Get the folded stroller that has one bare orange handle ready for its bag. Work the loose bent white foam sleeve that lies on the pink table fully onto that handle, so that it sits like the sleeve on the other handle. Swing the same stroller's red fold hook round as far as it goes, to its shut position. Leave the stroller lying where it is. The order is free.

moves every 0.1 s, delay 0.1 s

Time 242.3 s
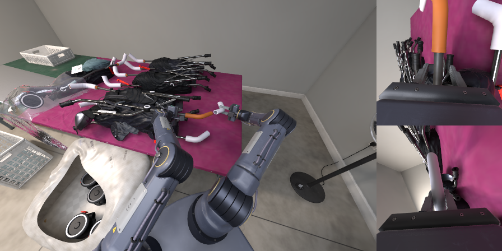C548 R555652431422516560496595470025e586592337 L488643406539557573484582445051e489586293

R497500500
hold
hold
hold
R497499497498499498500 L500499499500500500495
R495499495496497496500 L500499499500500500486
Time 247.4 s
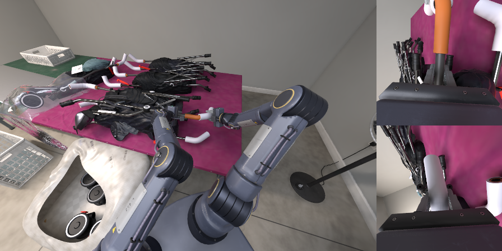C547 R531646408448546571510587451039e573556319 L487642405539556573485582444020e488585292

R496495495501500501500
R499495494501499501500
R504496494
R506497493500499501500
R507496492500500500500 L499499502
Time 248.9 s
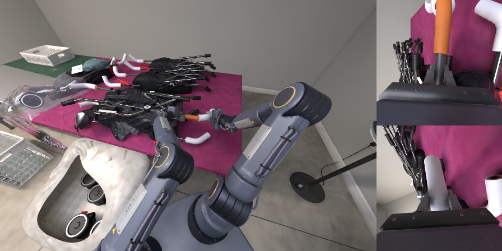C547 R532645405457548576509586450039e571553316 L488642404540557572485582444020e490584292

R502493490502504499500 L500500510
R501492489502505498500 L500500511
R501493487501506498500 L501501512
R500493487500505498500 L501502513
R500494487500504498500 L502503514
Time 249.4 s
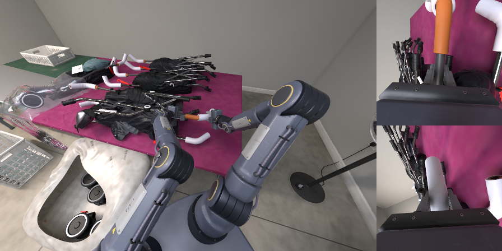C547 R532644404464548580507587451039e568551316 L488642405539557572485581444020e489584292

hold
hold
hold
R500495489497499497500
R500495488494499495500
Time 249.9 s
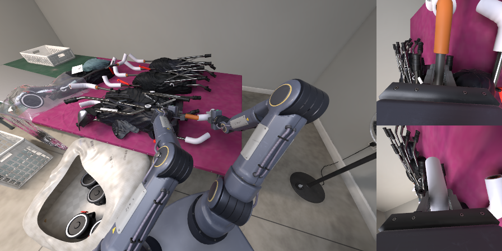C547 R532644404467549580506586450039e567550316 L488642405540557572485581444019e489584293

R500495488493498494500
R500495489495499496500
R500494490502501501500
R499493491510503507500e503502500
R499493491514504510500e506506506
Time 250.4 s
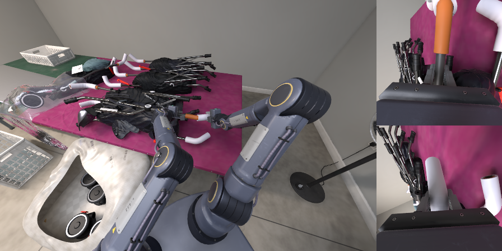C547 R532644403469554578510583446039e565548314 L488642405540557572485581444019e489584292

R500492491514504510500e507508508
R500493490507502505500
R500494489499500500500
R500496489491498494500
R500497488487496491500
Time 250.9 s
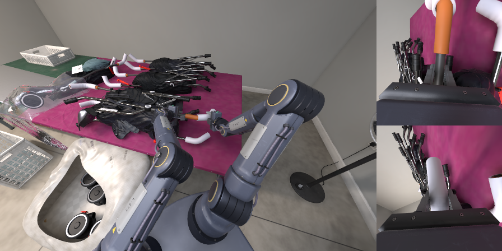C547 R531644404469544584502589455039e567551318 L488642405539557572485581444019e489585292

R500497488488496491500
R500496489492498494500
R499495490501500500500
R499494491509503506500
R499493492513504509500
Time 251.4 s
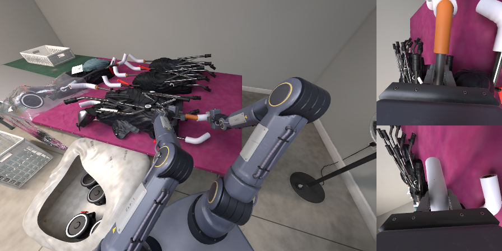C547 R531644403471555578510583446039e564548314 L488642406539557572485581444019e489585293

R499492492514505510500 L500501511
R500493491508503506500
R500494490500501501500
R500495489495499497500
R500496489493498495500
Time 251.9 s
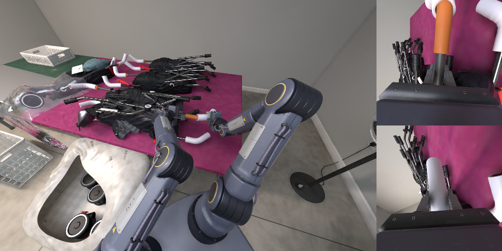C547 R531644403471544585501589454039e565550317 L488642406539557572485581444019e489585293

R500496489494498496500
hold
hold
R499496490496499497500
R499496489493498494500
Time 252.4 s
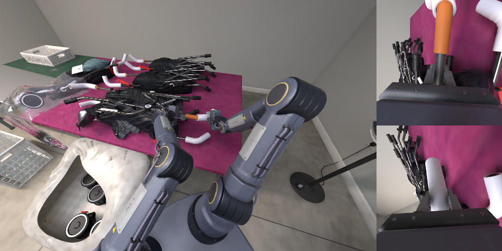C547 R532644403472551582506586449039e563548315 L488642406539557572485581444019e489585293

R498496489493498494500
R498496489495499496500
R498495490502501501500
R497494491509504506500
R497494492513505509500
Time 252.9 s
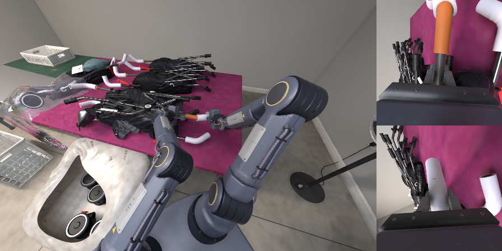C547 R531644403474554580508584446039e562547314 L488642406539557572485581444019e489585293

R497493491513505510500
R497494491507502505500
R497495490499500500500
R496496490492498494500
R496497488487497491500 L500501510
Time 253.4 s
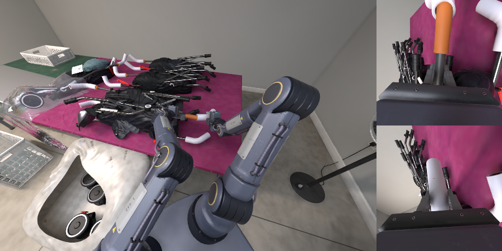C547 R531643403476545586500589454039e562549318 L488642406539557572485581444019e489585293

R496497488487496491500
R496496489491497494500
R496496490500500500500e493495493
R495495491508502506500
R495494491513504510500
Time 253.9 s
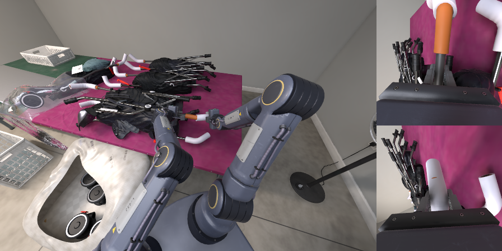C547 R531643402479555580508583445039e559545314 L488642406539557572485581444019e489585293

R495494492514504510500
R495494491508502506500
R495495490500501501500
R494495489495499498500
R494496489493498496500
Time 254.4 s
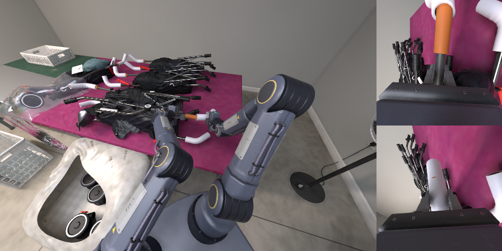C547 R531643402480545587499589454039e558547318 L488642406539557572485581444019e489585293

R494496489494498497500
R495496490
hold
hold
R495496490496498497500
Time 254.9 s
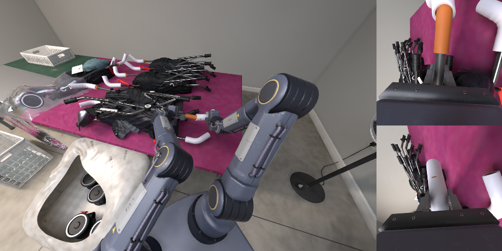C547 R531643402481550584502586449039e557546316 L488642406539557572485581444019e489585293

R495497489493497494500
R494496489492496494500
R495496489494497496500
R495496490502500501500e490495496
R495495490509502507500e491499504
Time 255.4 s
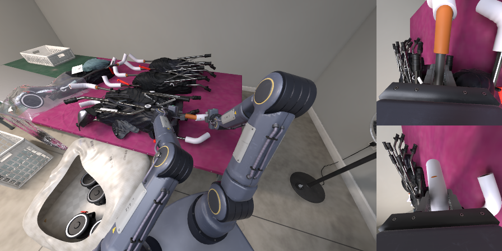C547 R531643401483558580508581442039e553543313 L488642406539557572485581444019e489585293

R495494490513503510500
R495494491513503510500
R495495490507501505500
R496495489499498500500
R496496489492496495500
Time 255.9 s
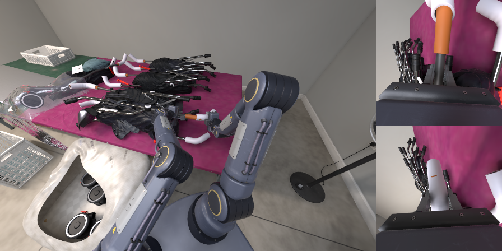C547 R531643401483544588497589455039e549546319 L488642406539557572485581444019e489585293

R496497488487495492500
R496497487488495492500
R496496488492497494500
R496496489500499500500e493495492
R496495490508501506500e493499502
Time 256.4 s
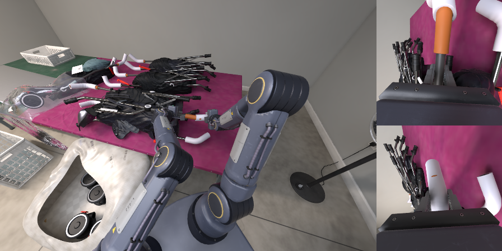C547 R531643401485558580508581442039e548542314 L488642406539557572485581444019e489585293

R496494491513503509500
R496494490514503510500
R496494489508501506500
R496494488501500502500
R497494488495499499500
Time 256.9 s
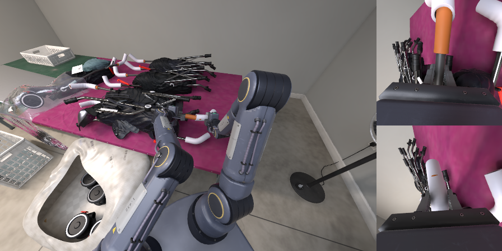C547 R530643401484544588498589455039e545545319 L488642405539557572485581444019e489585293

R497495488493498497500
R497495488494498497500
hold
hold
hold
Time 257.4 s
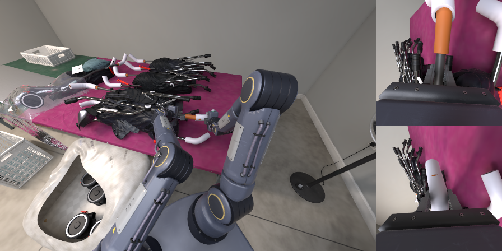C547 R530643400485551585501586449039e545543316 L488642405539557572485581443019e489585293

R498496490
R499496492
R499497495500499500500
R500497497500500500500
R500498498
R500498498500501500510
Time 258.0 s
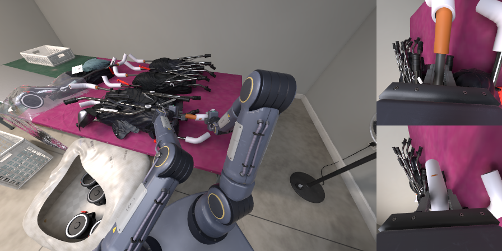C547 R531643402484550585502586449039e545544317 L488643406539557572485581444019e489585293

R500497497500501500503
R499497496500501501515
hold
R500496498501499501510
R499498501503494503500 L498499503
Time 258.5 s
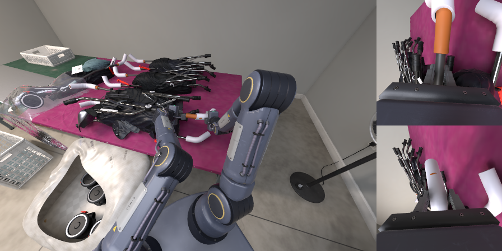C547 R531643401484550585501586450058e545544317 L489643408539557572485581444019e489586294

R498498504506489507500
R496499504508485510500
R495499502509482512500
R495498501510480513500
R495498501510480513500
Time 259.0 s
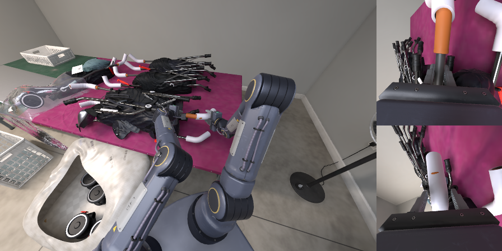C547 R529643403454532582497592462058e553551326 L489643408539557572485581444019e488586294

R495498500510481512500
R496497500509481512500
R497498499508484510500
R498498499506489507500
L497499502
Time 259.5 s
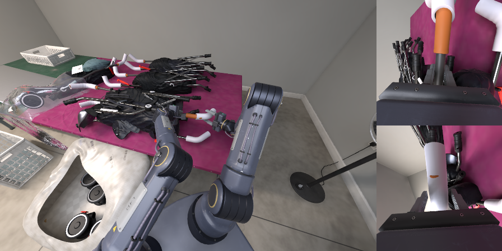C547 R528642404427510568489596474058e559563337 L489643408539557572485581444019e488586294

R499498499501498501500
hold
hold
R500500499
hold
R499499500500500500496
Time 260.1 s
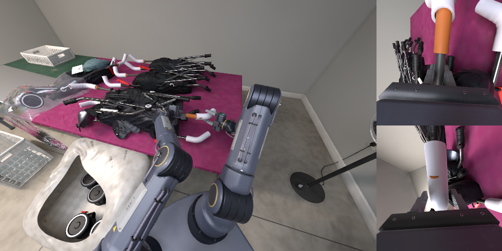C547 R527642404426509567488596474058e559564337 L489643408539557572485581444019e488586294

R498499502
R497500503500500500492
R497500504
R497499503
hold
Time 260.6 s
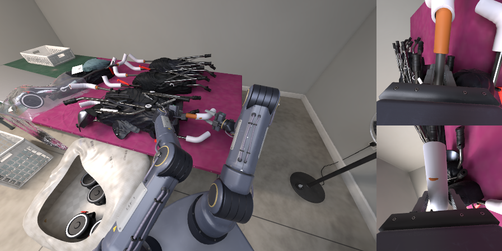C547 R527642405426509566488596474050e559565338 L489643408539557572485581444019e488586294

hold
R500499499501501500460
R500499499501500500460
R500499499500500500490
R500499499500500500490
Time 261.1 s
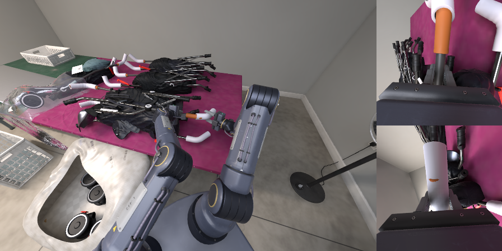C547 R526642405426509567488596474040e559565338 L489643408539557572485581444019e488586294

R499499499500500500490
R499499497497499498500
R498499494494498495500
R498499491491497493500
R497498487490497492500
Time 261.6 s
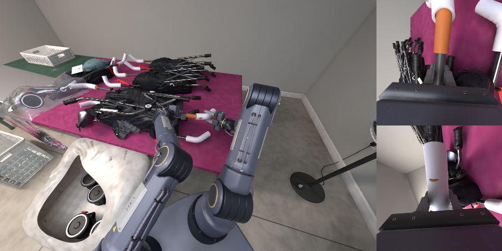C547 R526643405426517565493594468040e557562335 L489643407539557572485581444019e488586293

R496496484490497492500
R496495485493497494500
R497494487501499500500
R497493490509501506500
R498492492514503510500
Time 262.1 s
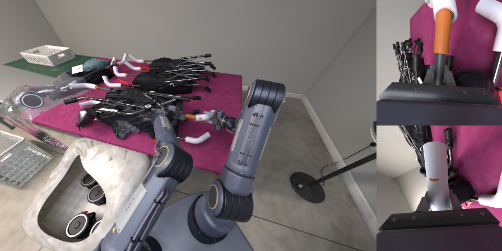C547 R526643402427525563498592461040e556557332 L488642406540557572485581444019e489585293

R498491492517504512500
R498491492518504513500
R498491491517504513500
R497492491512502510500
R496494491505500505500
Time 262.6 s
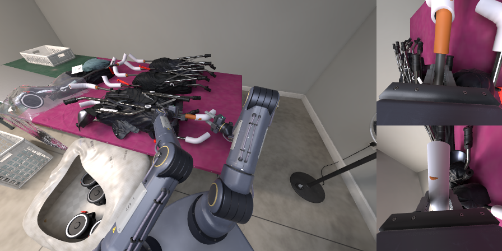C547 R526641402431495572480597488041e561568340 L488643406539557572485581444019e489585293

R495495492497498499500
R495497491490496494500
R495499491485494491500 L500500508
R495499490484494489500
R495500490484494488500
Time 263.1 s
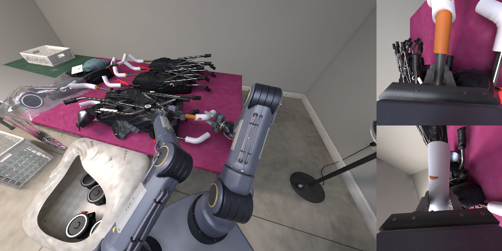C547 R526641402429510570489596474041e559563336 L488642406539557572485581444019e488585293

R495499490486494489500
R495498490494497495500
R495496491503499502500
R494494492510501507500
R494492493514502511500
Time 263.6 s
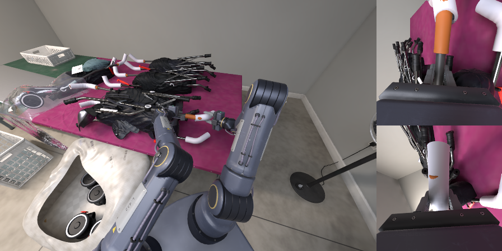C547 R526642402430521568495594466040e557558332 L488643406539557572485581444019e489585293

R494491492517503513500
R494491492517503513500
R494491491515502512500
R494492492511501509500
R492494492502498502500
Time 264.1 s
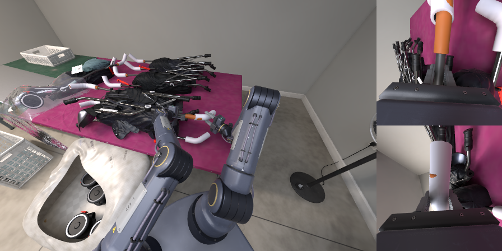C547 R526641402434496575480597488041e560566338 L488643406539557572485581444019e488585293

R491496492493496496500
R491497491489495494500
R492498491489495494500
R492498492493496496500
hold
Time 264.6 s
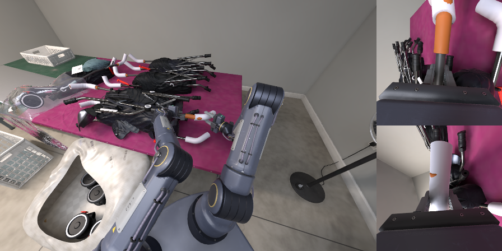C547 R526641402433509574488596477041e559562335 L488642406539557572485581444019e488585293

hold
R492497492496496498500
R492497491493496496500
R492498491490495493500
R492498491488494492500
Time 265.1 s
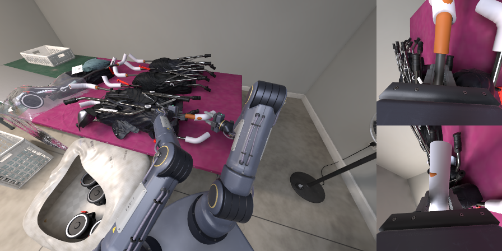C547 R526641402433517572492595470041e558559333 L488642406539557572485581444019e488585293

R493498491489494492500
R494497492492496494500
R493496492499498499500
R493495492506500504500
R493494493511501507500
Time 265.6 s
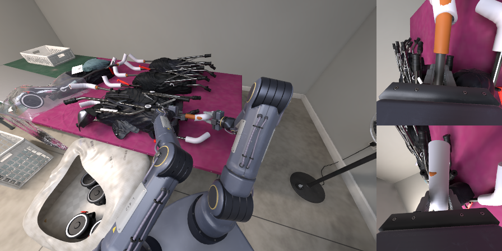C547 R526642401433530567500591459040e556554328 L488643406539557572485581444019e488585293

R494493493513501509500
R494493493512501508500
R494494492509501506500
R494495492502499502500
R494496492495496497500
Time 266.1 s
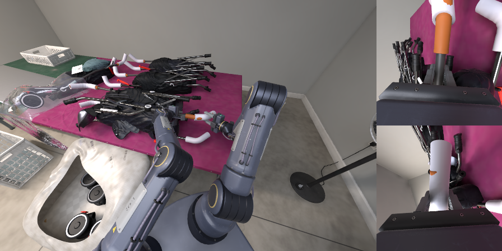C547 R526641401435513574490596474041e558559333 L488643406539557572485581444019e488585293

R494498492490495494500
R494498492487495492500
R494498492489495493500
R495498492492496495500
R495497492500498500500
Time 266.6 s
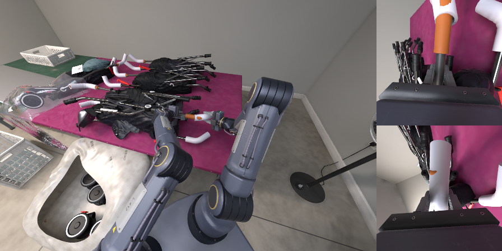C547 R526642401434531569501592460040e556554327 L488643406539557572485581444019e488585293

R495495492506500504500
R495494493511501507500
R496494493512502509500
R496494493511502508500
R496495493507501506500
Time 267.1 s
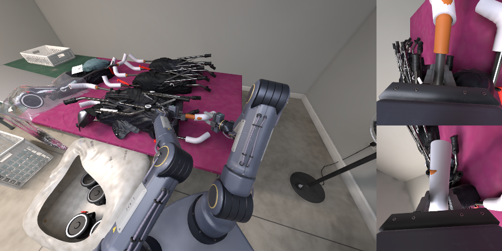C547 R526641401435517574492595471041e557557330 L488643406539557572485581444019e489585293

R496496493500499501500
R496497492494497497500
R496498492491496494500
R496498492491496495500
R497497492494497497500
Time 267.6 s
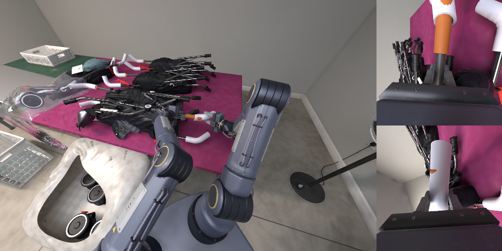C547 R526641401436523573496594467040e557556329 L488643406539557572485581444019e488585293

R497497492
hold
hold
R497496492502499503500
R497496492506500506500
R496495492511502509500
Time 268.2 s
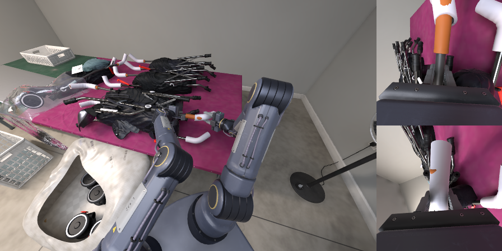C547 R526642401436525573497594466041e557555329 L488643406539557572485581444019e489585293

R496495493513503511500e503521520
R496495492514503513500
R496495492514503512500
R496495492508502508500
R496496492500500503500
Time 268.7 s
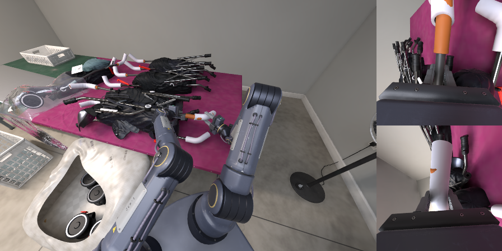C547 R526641401440501580483597486041e558563337 L488643406539557572485581444019e489585293

R495497492494498498500
R495497491489496495500
R495497491490496496500
R495497491495497499500
R495496491503500505500
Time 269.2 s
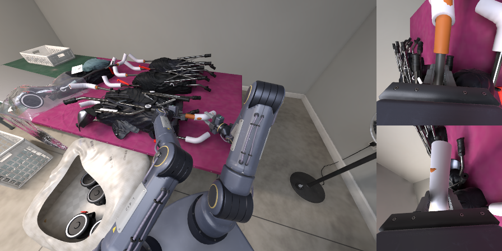C547 R526641400441511580488597478041e557559333 L488642406539557572485581444019e488585293

R495495492509502509500
R495494492512503511500
R495494491511502510500
R494495491503500505500
R494496491495498500500
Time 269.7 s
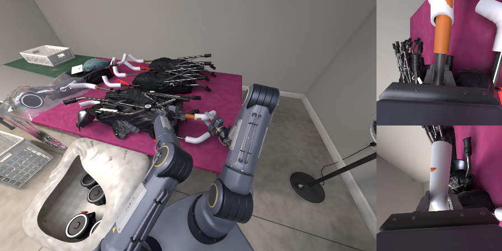C547 R526640400445496583479597491041e558565338 L488643406539557572485581444019e488585293

R494496491491496497500
R494497491491495495500
hold
R494496492498497500500
hold
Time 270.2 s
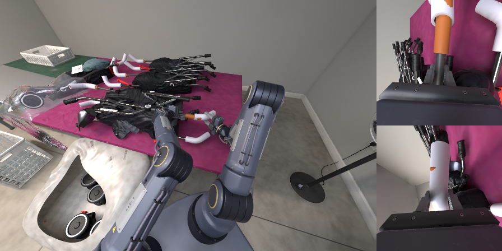C547 R526641400445509583485597480041e557559333 L488642406539557572485581444019e488585293

hold
R494497494
R495498497500498501500
R496499501500499501500
R497500504500500500504
R497500504
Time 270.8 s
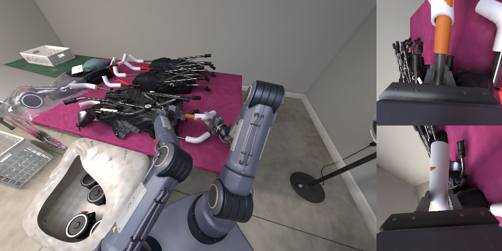C547 R526641401444509583485597480041e557559334 L488643407539557572485581444019e488586293

R497501502500500500510
R497501501500500500506
R498500501500499500500
R500500502497497500500
R501502505494494499500
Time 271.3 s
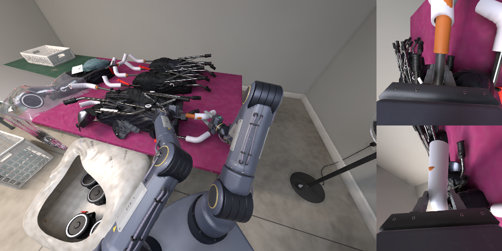C547 R526641402444510582486597479051e557560334 L489643408539557572485581444019e488586294

R501503508491491498503
R501504509489489497500
R501504507490491497500
R501503505492493498500
R500501502495496499500
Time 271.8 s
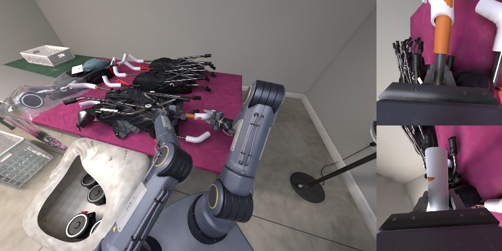C547 R526643406433523571493593463050e557558333 L489643408539557572485581444019e488586294

hold
hold
R500499499501500500460
R500499499501500500460
R500499499500500500460
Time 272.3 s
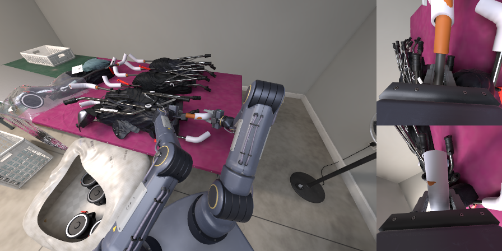C547 R526644407431527567495591459050e557558333 L489643408539557572485581444019e488586294

hold
hold
R499499499500500500460
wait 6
R498498497498500498500
R498498494495499497500
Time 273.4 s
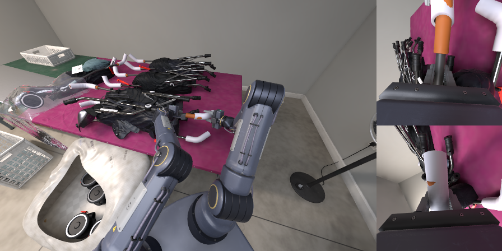C547 R526644407431527567495591459039e556558333 L489643408539557573485581444019e488586294

R496498491492498495500
R495497488491497495500
R494495487
R494494489501499502500
R494493492508501506500 L500500506
